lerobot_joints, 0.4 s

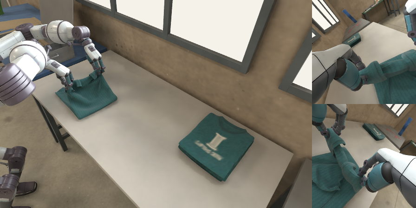R joints 151 5 -98 111 -97 103 -48, 599 167 970, 2 -2 -100, 86 -51 2, 0, tips 23 56 150, 39 68 154, 6 65 152. L joints 131 66 -84 100 111 -56 -25, 776 285 973, 9 -13 -99, -57 80 -16, 3, tips 22 -49 151, 29 -75 155, 6 -71 153. Torso joints 274. Base. Camera 904 -862 1709, 16 72 -68, 98 -20 3
{"right_j1.pos": 151.0, "right_j2.pos": 5.3, "right_j3.pos": -97.7, "right_j4.pos": 110.9, "right_j5.pos": -96.7, "right_j6.pos": 103.2, "right_j7.pos": -48.3, "right_grip.pos": 0, "right_thumb_x.pos": 23.5, "right_thumb_y.pos": 56.0, "right_thumb_z.pos": 150.4, "right_index_x.pos": 38.6, "right_index_y.pos": 68.1, "right_index_z.pos": 154.3, "right_middle_x.pos": 5.5, "right_middle_y.pos": 64.6, "right_middle_z.pos": 152.3, "left_j1.pos": 130.6, "left_j2.pos": 66.0, "left_j3.pos": -84.2, "left_j4.pos": 99.7, "left_j5.pos": 111.1, "left_j6.pos": -56.1, "left_j7.pos": -24.6, "left_grip.pos": 3, "left_thumb_x.pos": 21.8, "left_thumb_y.pos": -49.1, "left_thumb_z.pos": 151.1, "left_index_x.pos": 28.8, "left_index_y.pos": -74.9, "left_index_z.pos": 154.7, "left_middle_x.pos": 5.5, "left_middle_y.pos": -70.9, "left_middle_z.pos": 153.4, "t1.pos": 273.8, "forward.pos": 0.0, "left.pos": 0.0, "turn_left.pos": 0.0}

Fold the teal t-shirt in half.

{"right_j1.pos": 149.7, "right_j2.pos": 1.1, "right_j3.pos": -98.9, "right_j4.pos": 110.6, "right_j5.pos": -97.8, "right_j6.pos": 103.1, "right_j7.pos": -44.6, "right_grip.pos": 0, "right_thumb_x.pos": 26.3, "right_thumb_y.pos": 84.8, "right_thumb_z.pos": 135.5, "right_index_x.pos": 29.1, "right_index_y.pos": 46.8, "right_index_z.pos": 144.3, "right_middle_x.pos": 6.6, "right_middle_y.pos": 57.3, "right_middle_z.pos": 148.5, "left_j1.pos": 127.3, "left_j2.pos": 70.1, "left_j3.pos": -83.5, "left_j4.pos": 101.8, "left_j5.pos": 112.5, "left_j6.pos": -53.9, "left_j7.pos": -28.4, "left_grip.pos": 0, "left_thumb_x.pos": 26.3, "left_thumb_y.pos": -80.8, "left_thumb_z.pos": 136.2, "left_index_x.pos": 29.1, "left_index_y.pos": -50.4, "left_index_z.pos": 144.3, "left_middle_x.pos": 6.3, "left_middle_y.pos": -60.6, "left_middle_z.pos": 148.5, "t1.pos": 274.5, "forward.pos": 0.0, "left.pos": 0.0, "turn_left.pos": 0.0}
